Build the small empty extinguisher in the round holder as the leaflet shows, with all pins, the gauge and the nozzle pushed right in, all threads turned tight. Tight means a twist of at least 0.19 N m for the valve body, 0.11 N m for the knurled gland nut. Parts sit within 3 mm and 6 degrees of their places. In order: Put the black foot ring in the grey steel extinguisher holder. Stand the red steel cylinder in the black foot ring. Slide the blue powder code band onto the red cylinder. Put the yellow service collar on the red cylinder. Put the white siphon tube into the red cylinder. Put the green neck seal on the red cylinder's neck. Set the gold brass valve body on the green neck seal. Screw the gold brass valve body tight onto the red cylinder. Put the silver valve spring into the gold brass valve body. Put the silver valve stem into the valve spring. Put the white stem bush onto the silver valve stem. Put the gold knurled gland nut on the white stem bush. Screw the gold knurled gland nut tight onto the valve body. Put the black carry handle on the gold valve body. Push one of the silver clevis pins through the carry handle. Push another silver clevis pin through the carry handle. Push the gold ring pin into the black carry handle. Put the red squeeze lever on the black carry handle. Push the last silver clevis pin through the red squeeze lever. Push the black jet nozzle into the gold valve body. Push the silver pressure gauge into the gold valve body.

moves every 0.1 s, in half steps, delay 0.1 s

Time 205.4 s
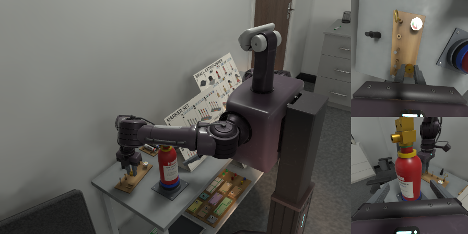C533 R487731521412534466464499593110e587684607 L431757527500600501591500459023e454653464

R460514486 L543408519500494500500e506452503
R459516484 L547406515497486499500e508450502
R463514484 L549402509499478498500e513440502
R470510487 L548402503500470500500e517430497
R482506492 L550402495500464500500e522428494
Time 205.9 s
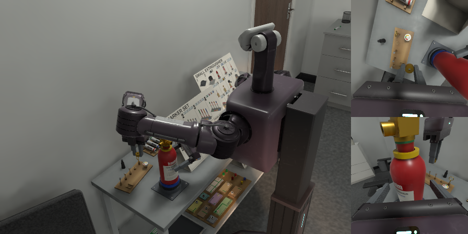C533 R476736517412534466464499593110e575688602 L443728531500600501596500471023e457635461

R491504496 L552404491499460498500e526426490
L554406486499458498500e529430486
L554408481500456500500e534432479
L559414474500454500500e537436472
L564420466499450498500e538440465
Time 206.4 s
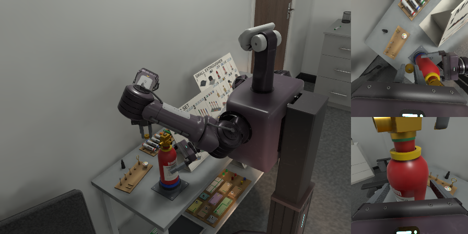C533 R473737516412534466464500593110e574689601 L457703528499600501599501511023e466615454

L565432461499448498500e536448461
L565450456499446498500e531462457
L556470461499454498500e516482463
L542486472499468498500e505496476
L523496484501480497500e499502489
